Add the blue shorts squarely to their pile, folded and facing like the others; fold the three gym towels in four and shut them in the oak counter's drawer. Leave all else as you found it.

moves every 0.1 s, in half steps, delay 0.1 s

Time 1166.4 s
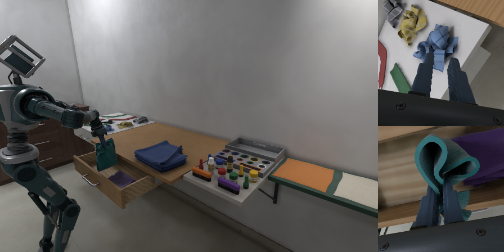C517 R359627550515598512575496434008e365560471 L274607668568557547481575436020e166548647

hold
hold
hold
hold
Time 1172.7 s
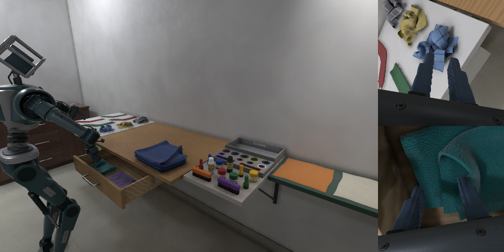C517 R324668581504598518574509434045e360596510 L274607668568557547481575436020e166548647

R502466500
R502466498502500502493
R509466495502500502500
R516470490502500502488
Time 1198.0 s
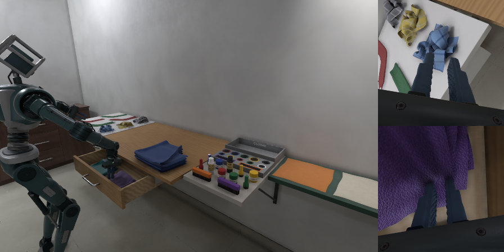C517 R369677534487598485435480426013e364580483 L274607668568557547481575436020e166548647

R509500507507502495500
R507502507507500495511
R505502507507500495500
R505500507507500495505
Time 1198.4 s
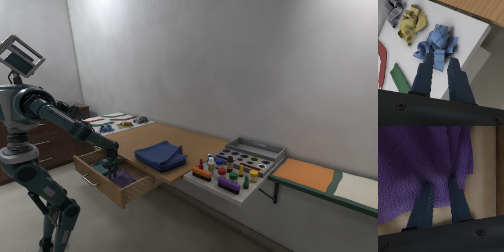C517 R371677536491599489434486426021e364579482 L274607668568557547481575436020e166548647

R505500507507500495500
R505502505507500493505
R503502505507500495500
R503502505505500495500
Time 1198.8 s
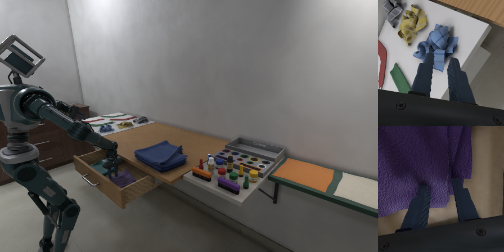C517 R372678537496600495434494426031e364578481 L274607668568557547481575436020e166548647

R502500502503500496500
hold
hold
hold
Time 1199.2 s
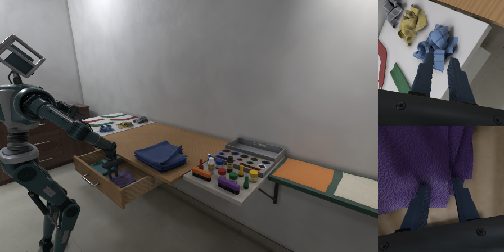C517 R372678538498600497433497425031e364578480 L274607668568557547481575436020e166548647

R502504498505500497500
R502504498509498493497
R500504498511498492500
R500502500511500492497
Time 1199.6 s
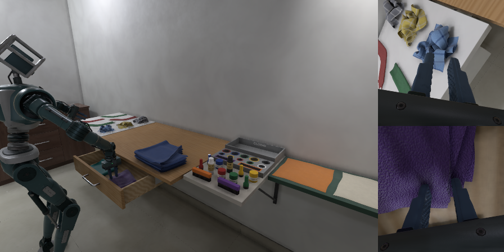C517 R373678537502600502434503425028e363577478 L274607668568557547481575436020e166548647

R502502500507500493500
R502500502503500496497
R502500502502500498500
R504500503502500498497
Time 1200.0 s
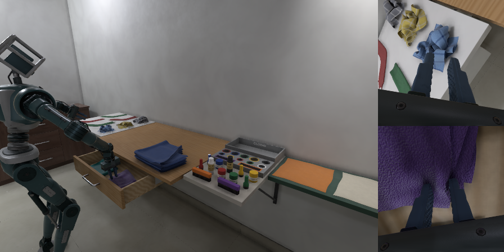C517 R373678538506600506434509425023e363577476 L274607668568557547481575436020e166548647

R503502505
R503502505500500500496
R503500505502500500500
R504500503502500498496
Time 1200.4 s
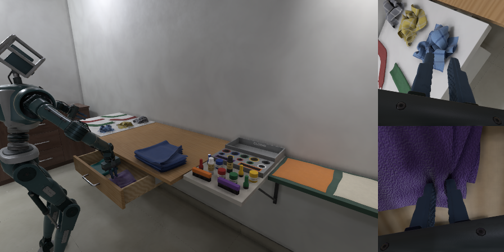C517 R374678539506600508434510425016e363577476 L274607668568557547481575436020e166548647

R504500503
R503500505500500500496
R505500505
R503500505500500498496
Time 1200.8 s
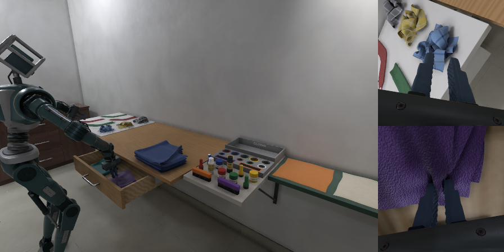C517 R374678539507599508434511425011e363577477 L274607668568557547481575436020e166548647

R503500505
hold
hold
hold
R500500500502500500500
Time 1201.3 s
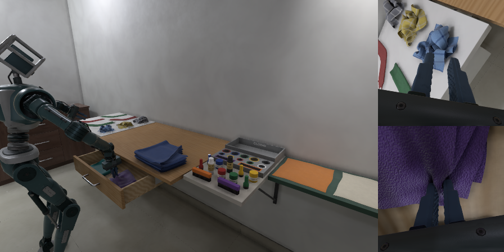C517 R375678540508599509434512425009e363577477 L274607668568557547481575436020e167548647

hold
hold
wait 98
R498500498498500502500
R497500495495500503506
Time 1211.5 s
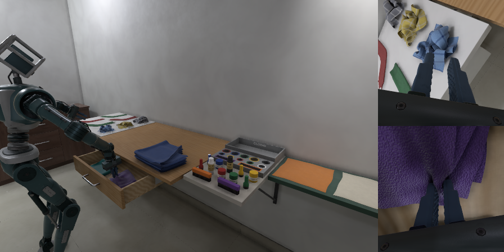C517 R375678540508599509434512425009e363577477 L274607668568557547481575436020e166548647

R495502495495500503500
R495502495495500503508
R495500495495500503500
R495500495495500503508
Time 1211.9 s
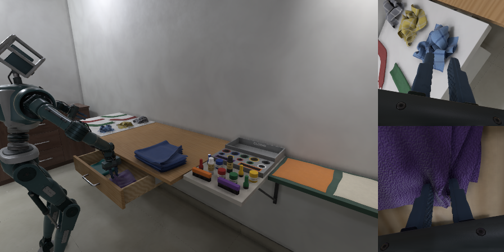C517 R374678539505600506434508425022e363577477 L274607668568557547481575436020e167548647

R495502495495500503500
R497500495495500503500
hold
hold
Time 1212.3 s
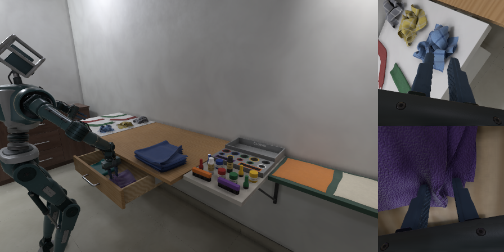C517 R373678538503600502434504425030e363577478 L274607668568557547481575436020e166548647

hold
R498496500
R496492501500500500497
R496490501
R498492502500502502496
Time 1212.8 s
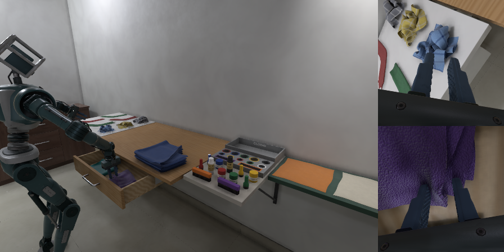C517 R373677538503600502434504425030e363577477 L274607668568557547481575436020e167548647

hold
R502500502500500500495
R503500505
R503500505500500500495
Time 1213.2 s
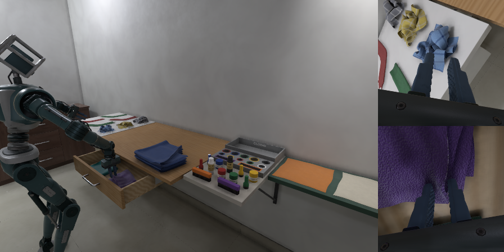C517 R372676538502600502433503425019e363577477 L274607668568557547481575436020e166548647

R505500507
R505500507
hold
hold
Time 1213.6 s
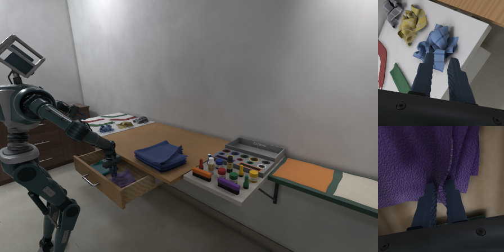C517 R373676539502600502434503425013e363577478 L274607668568557547481575436020e166548647

hold
R500502502500498500497
R501506504500498498495
hold
R502502502
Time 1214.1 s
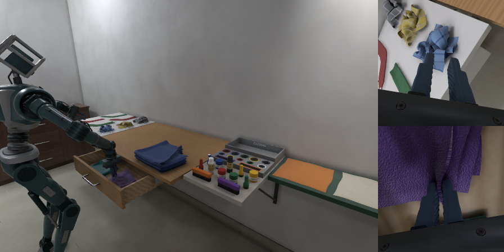C517 R373677540503600502434504425007e363578479 L274607668568557547481575436020e166548647

hold
R502500500502500500495
hold
R500500500
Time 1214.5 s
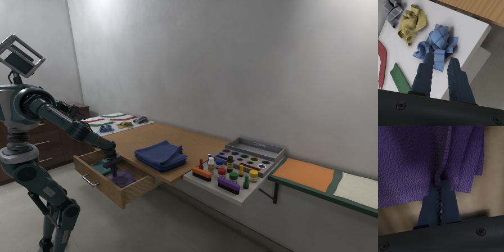C517 R374677540503600503434504425003e363578479 L274607668568557547481575436020e166548647

hold
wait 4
R500496500498500502500
R502492498
R504486499498500502500
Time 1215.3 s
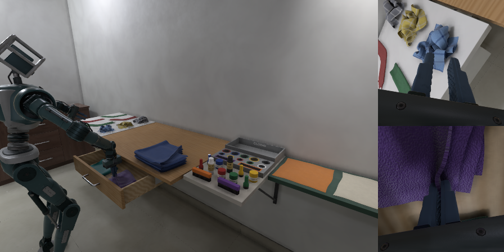C517 R374676540502600503434503425003e363578479 L274607668568557547481575436020e166548647

R504478499
R504470499498500502500
R506464499498500502500
R506470499498500502500
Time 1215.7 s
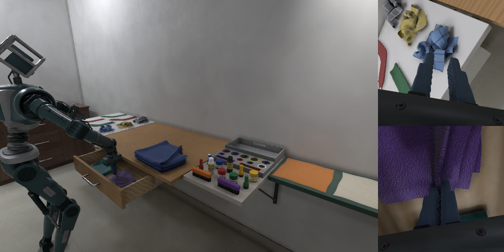C517 R375672540501600501434502425003e364576478 L274607668568557547481575436020e167548647

hold
hold
hold
R500500500
R500496498
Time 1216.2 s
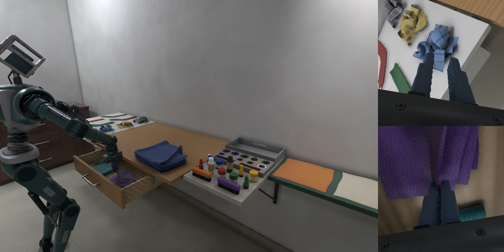C517 R375668540500600500434500425003e364574477 L274607668568557547481575436020e166548647

R505472495497500504500
R511446492495502505500
R514434490493500507500
R512434490491500507500
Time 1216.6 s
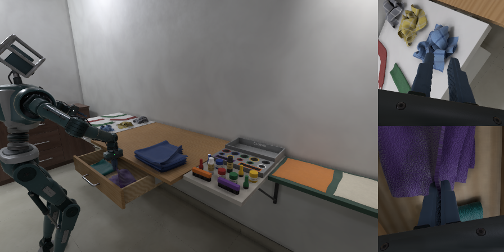C517 R377662539499600499434498425003e364571476 L274607668568557547481575436020e167548647

R512434490493500507500
R510434489493500507500
R509434491493500507500
R509434491491500507500
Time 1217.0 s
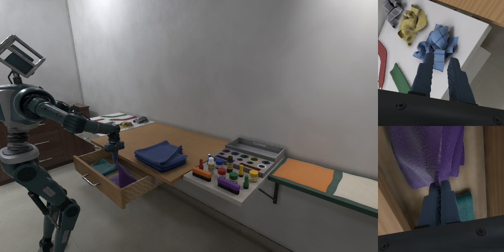C517 R379648537494600493434491425003e365565473 L274607668568557547481575436020e167548647

R507432491
R507432493
R507432493
R507430493
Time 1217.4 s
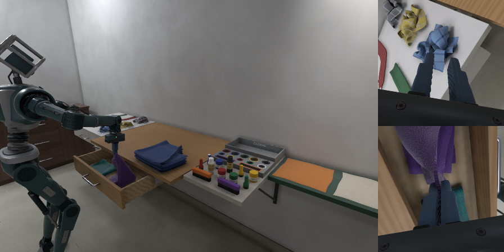C517 R381633535491599490434486426003e364561471 L274607668568557547481575436020e167548647

R507430493
R507430493
R505430491
R505430491
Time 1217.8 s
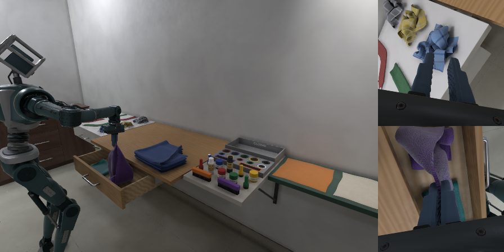C517 R382618534491599490434487426003e363557468 L274607668568557547481575436020e167548647

R505428493
R505428495
R503430494
R503432494
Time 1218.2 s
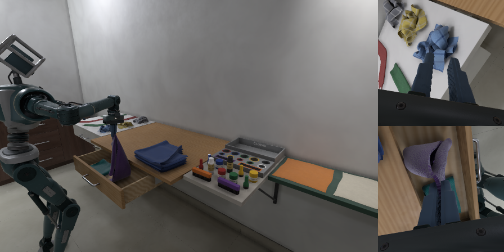C517 R383602532491599490434487426003e363554467 L274607668568557547481575436020e167548647

R503432494
R503436496
R500448498e509490509
R500460498e507486505
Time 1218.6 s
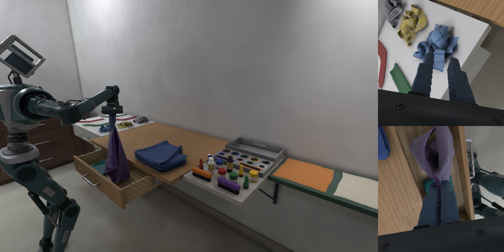C517 R384588531491599490434487426003e364553469 L274607668568557547481575436020e167548647

R500466498e505484505
R500466500500500500500 L500500500498500500503
R502460502501496496500 L502498498496498497500
R501456504501494492500 L502498498495498495500
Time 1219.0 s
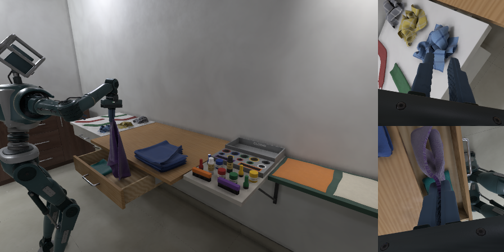C517 R384579530491599490434486426003e365550470 L274607668568557546482574436020e167548647

R501450506501492490500e498464502 L505496497493498493503
R499448508503492490500e495456503 L505492495491498493500
R501444510504492488500e494450501 L509490493491498493503
R500434512504490488500e493444505 L511486492491498491500
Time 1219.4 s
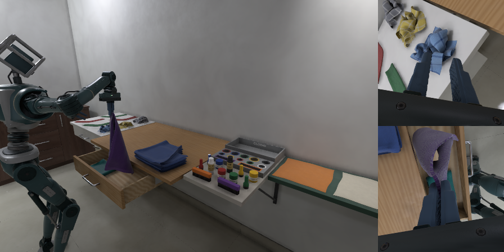C517 R384571532497600491437491423003e365542470 L275606667569556545485572432026e166548647

R497426518504488486500e494442511 L514484490491496491500
R495430521504488486500e496450516 L516482488491496491500
R496434526504490486500e497454520 L520482487491498491500
R497456518501492490500e498470514 L514488490493498493500
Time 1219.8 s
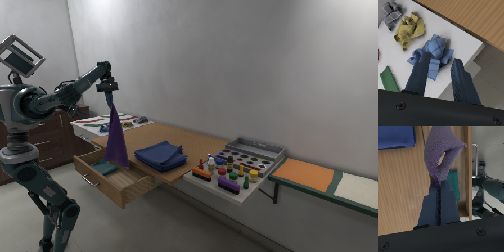C517 R384555536508600494444499417003e363531472 L278602665572555543492568427029e167548647

L505494497496500497503
R500498500
L500500500500500500500
hold
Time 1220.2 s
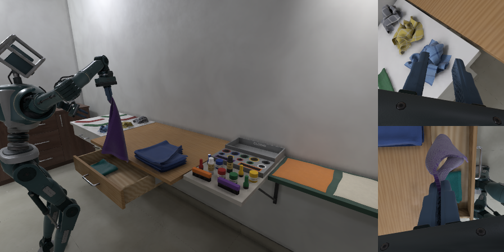C517 R383550538512599495446502416003e363527474 L279601664574554541494565424032e168547648

hold
hold
R498476514503496494500 L509492493497498495503
R496452526504490488500 L518484487491496493505
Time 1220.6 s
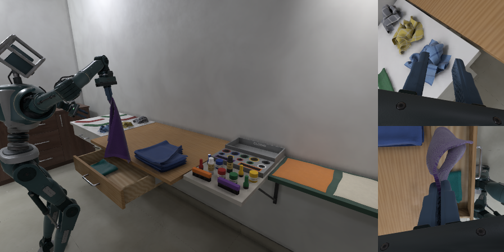C517 R383550538512599495446502416003e363527474 L279601664574554541495565424032e168547648

R493446533504488484500 L522482485489496490500
R493454533504488484500 L522484485489498490503
R493462533504488486500 L522486485489498490500
R493468533504488486500 L520488485489496490500
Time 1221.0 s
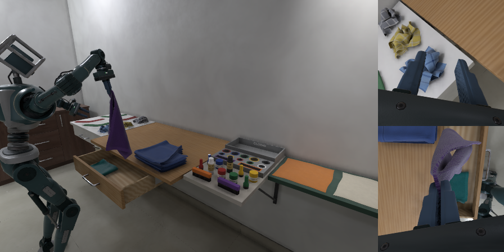C517 R382540544522598499453509412003e363520479 L284597661576552539500560420040e171547650

R493476533503490490500 L520492485491496491500
R491482535503490494500e495474519 L521494483489496490504
R491484537502492498500 L523494483490498488500
R490484539501492496500 L521494483490498488500
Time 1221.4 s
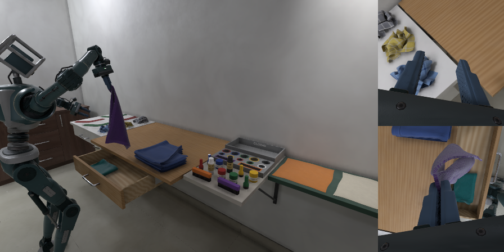C517 R381534551528596503461514409003e362515483 L288595657579549537507553415044e174546652

R490486541501492496500 L521494481489496490500
R492486543503490496500 L521494479489496490504
R491486545502490498500 L524496477489496490500
R489486549500492498500 L523496479489496490500
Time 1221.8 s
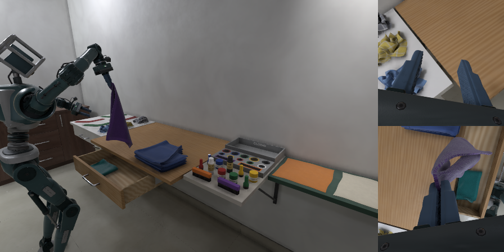C517 R379531560530595505467516407003e361510490 L293594653582546535513545411048e179547654

R488486553501492496500 L524494477488498488500
R488488553503492496500 L524494477490498488505
R488488555503492496500 L524496473489496490500
R490490557501490496500 L524496473489496490500
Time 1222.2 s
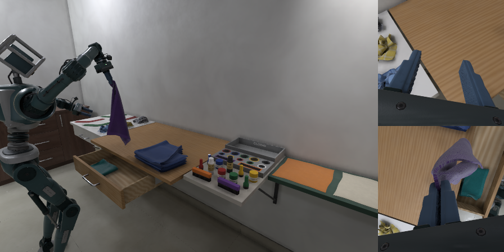C517 R376528571532595508473517405003e361506498 L298593648584542533518536408053e184549657

R489490559501490496500 L524496473490496488500
R487490561501492496500 L524496473490496488504
R486492565503492496500e482480552 L526496472489498490500
R488492567503492496500 L526496472489498490500
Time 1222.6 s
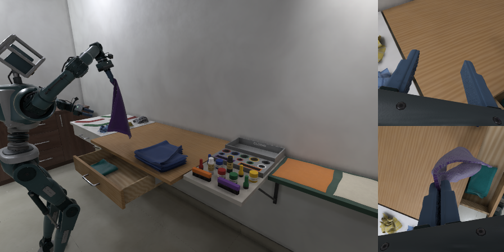C517 R374526584533594510479517404003e359502509 L303592642587538532523526406057e191552659

R488492567501490496500 L527496470489496490500
R486494569501490496500 L527496470489496490504e546512507
R485494573503492496500 L529498468490498488500
R485494573503492496500 L529498468490496488500
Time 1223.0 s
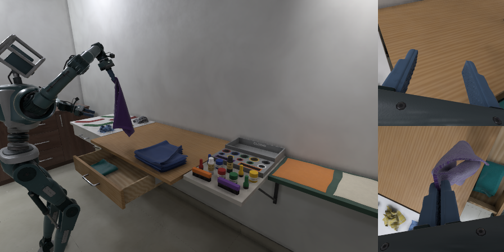C517 R371524599535593512486518403003e354499522 L309591635588535531527517405061e200555660

R485496575501490496500 L527498466489496490500
R487496577501492496500 L529496466489498490504
R486498579503492496500 L529498466489498490500
R485500575503492496500 L527498468489496490500
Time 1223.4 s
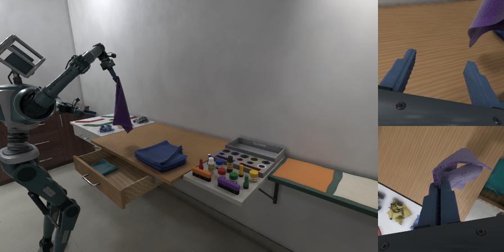C517 R368523615536592515492519402003e348499537 L315591628590530531530506405065e211560661

R491500545 L517500480493498493500
R498500516
R500498500
R500498498500498500500
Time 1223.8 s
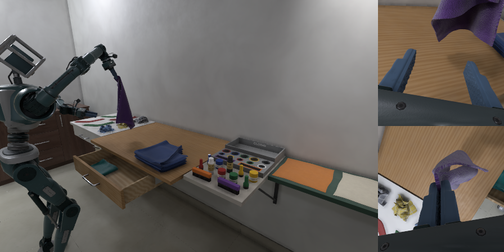C517 R366523626537591517495520402003e343500546 L319591624591527531532500405065e217564660

L500500500
hold
hold
hold
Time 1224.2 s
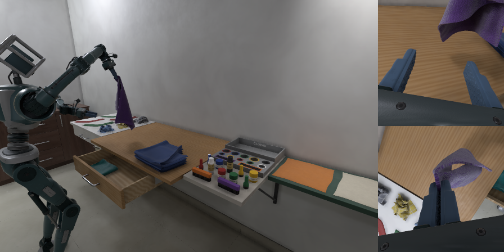C517 R366523625537591517496520402003e343500546 L319591624591527530532500405065e216564660

hold
hold
hold
hold
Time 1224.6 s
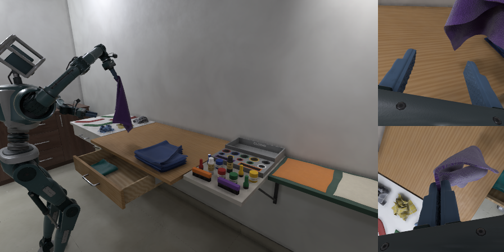C517 R366523625537591517496520402003e343500546 L319591624591527530532500405065e216564660

hold
hold
hold
hold
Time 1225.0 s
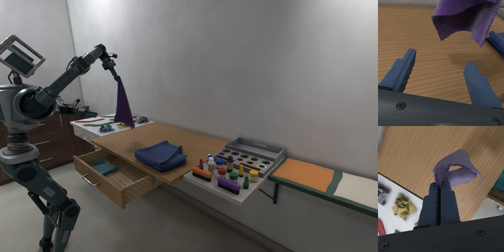C517 R366523625537591517496520402003e343500546 L319591624591527530532500405065e216564660

hold
hold
hold
hold
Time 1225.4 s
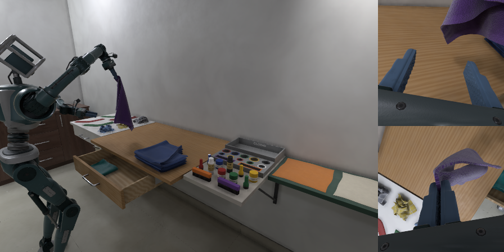C517 R366523625537591517496520402003e343500546 L319591624591527530532500405065e216564660

hold
hold
hold
hold
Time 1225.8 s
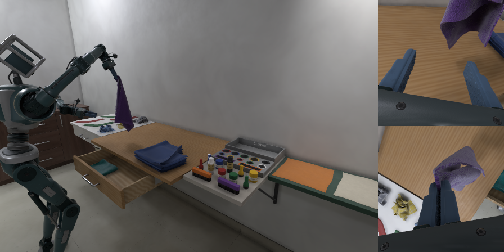C517 R366523625537591517496520402003e343500546 L319591624591527530532500405065e216564660

hold
hold
hold
hold
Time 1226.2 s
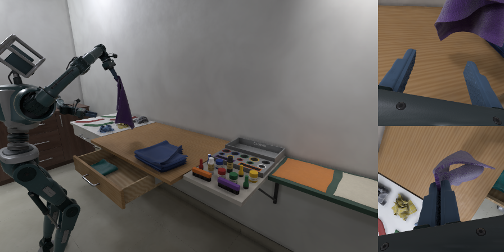C517 R366523625537591517496520402003e343500546 L319591624591527530532500405065e216564660

hold
hold
hold
hold
